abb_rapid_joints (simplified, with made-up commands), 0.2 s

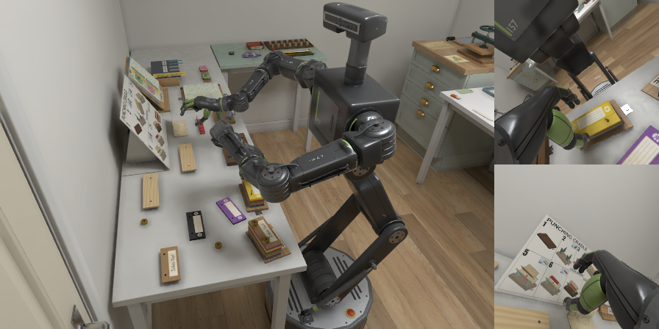R joints 56 78 -79 124 -13 -64 100, 525 -380 174, 64 -20 -74, 71 -23 67, 60, tips 15 9 124, 23 84 125, 6 84 125, -10 40 66, -22 39 59. L joints 74 8 -82 83 111 -100 -99, 339 -30 107, -2 -2 -100, 100 3 -2, 60, tips 15 -9 124, 24 -84 125, 6 -84 125, -10 -40 66, -21 -39 60. Torso joints 464. Base. Camera 602 979 927, -19 -78 -60, -97 23 1
T_ROB_R: MoveAbsJ [56.3,77.6,-78.6,123.6,-12.8,-63.6,100.5], v10, fine, tool0;
T_ROB_R: g_MoveTo 59.5;
T_ROB_R: Set_thumb [14.8,9.4,124.0];
T_ROB_R: Set_index [23.4,84.0,125.2];
T_ROB_R: Set_middle [6.2,83.7,124.8];
T_ROB_R: Set_ring [-9.5,40.4,66.3];
T_ROB_R: Set_little [-21.6,39.1,59.5];
T_ROB_L: MoveAbsJ [74.3,7.5,-82.1,83.4,111.4,-100.5,-99.4], v10, fine, tool0;
T_ROB_L: g_MoveTo 60.4;
T_ROB_L: Set_thumb [14.5,-8.9,124.2];
T_ROB_L: Set_index [24.2,-84.4,125.3];
T_ROB_L: Set_middle [6.4,-84.1,125.3];
T_ROB_L: Set_ring [-9.8,-39.9,66.2];
T_ROB_L: Set_little [-21.0,-39.3,59.9];
Set_torso [463.7];
Set_base [0.0,0.0,0.0];

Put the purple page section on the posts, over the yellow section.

T_ROB_R: MoveAbsJ [56.4,77.5,-78.6,123.7,-12.7,-63.8,100.4], v10, fine, tool0;
T_ROB_R: g_MoveTo 59.3;
T_ROB_R: Set_thumb [14.9,9.9,124.1];
T_ROB_R: Set_index [23.4,83.8,125.2];
T_ROB_R: Set_middle [6.1,83.5,124.9];
T_ROB_R: Set_ring [-9.5,40.5,66.3];
T_ROB_R: Set_little [-20.7,38.8,59.6];
T_ROB_L: MoveAbsJ [74.8,14.7,-79.7,88.0,113.1,-97.0,-91.8], v200, fine, tool0;
T_ROB_L: g_MoveTo 60.7;
T_ROB_L: Set_thumb [14.5,-9.0,124.2];
T_ROB_L: Set_index [24.2,-84.6,125.3];
T_ROB_L: Set_middle [6.4,-83.7,125.4];
T_ROB_L: Set_ring [-9.8,-39.8,66.1];
T_ROB_L: Set_little [-20.7,-39.3,60.0];
Set_base [0.0,-0.2,0.0];
